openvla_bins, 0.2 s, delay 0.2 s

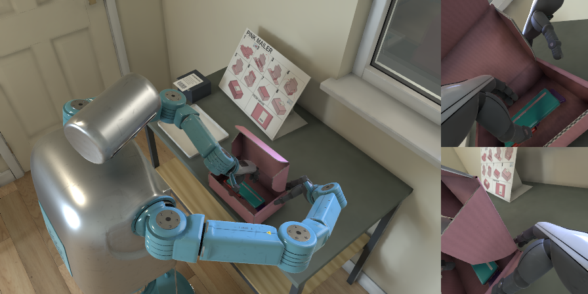R 208 161 1332, -78 35 52, 38 -40 83, 89, tips 15 -5 124, 21 98 126, 4 99 125. L 87 131 1364, 1 67 74, -78 48 -41, 58, tips 15 -10 124, 22 -83 125, 4 -83 125. Base. Camera 1173, 0 -67 -74

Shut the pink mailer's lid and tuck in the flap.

128 128 128 128 128 128 237 128 128 128 128 128 128 128 128 128 126 114 95 135 142 129 157 128 128 128 128 128 128 128 128 128 128 128 128
